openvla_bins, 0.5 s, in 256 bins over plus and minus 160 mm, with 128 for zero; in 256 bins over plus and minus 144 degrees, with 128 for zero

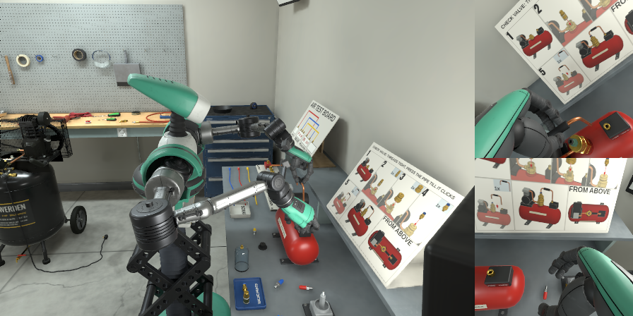R 196 212 970, 1 67 74, 93 26 -25, 48, tips 15 15 124, 23 78 125, 6 78 125, -10 40 66, -22 39 60. L 236 80 1134, 0 93 37, -100 3 -6, 8, tips 16 -34 124, 24 -57 125, 6 -57 124, -10 -43 56, -22 -42 51. Base. Camera 818, 0 -93 -37

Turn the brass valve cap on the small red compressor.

146 97 176 112 143 140 127 128 128 128 128 128 128 128 128 128 128 128 128 128 128 128 116 85 197 128 128 128 0 128 128 128 128 128 128 128 128 128 128 128 128 128 128 128 128 128 128
